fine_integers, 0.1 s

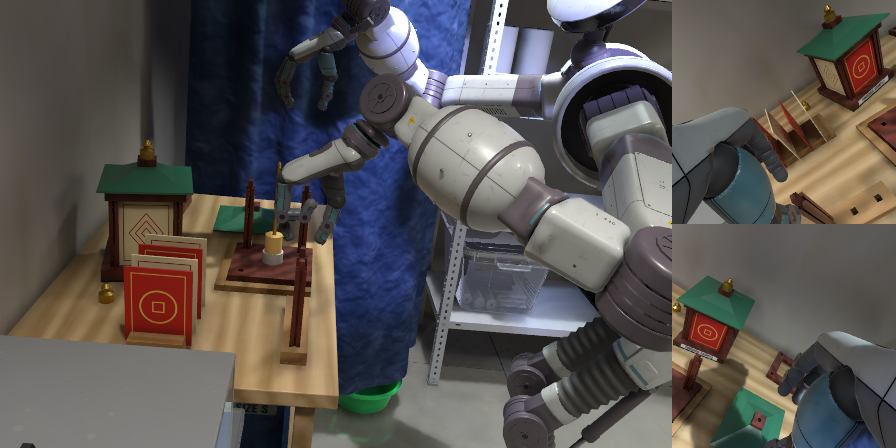R 731 44 1131, 0 0 -100, 95 32 0, 55, tips 21 20 153, 30 96 155, 6 96 155. L 548 517 1009, 0 0 -100, -95 -32 0, 16, tips 21 -32 153, 23 -84 155, 8 -54 93. Base. Camera 232 1475 1410, 25 -90 -35, -95 -30 10
73050,4369,113067,-18283,-25517,63,5482,2130,2040,15342,3030,9571,15507,565,9554,15462,54805,51744,100852,-25540,18287,1,1639,2094,-3237,15326,2259,-8443,15466,834,-5389,9276,0,0,0

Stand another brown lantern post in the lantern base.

73046,4383,113068,-18283,-25518,63,5521,2151,2059,15343,3027,9575,15505,568,9557,15458,54805,51745,99602,-25543,18280,3,1610,2112,-3185,15327,2243,-8494,15469,800,-5421,9244,8,3,1
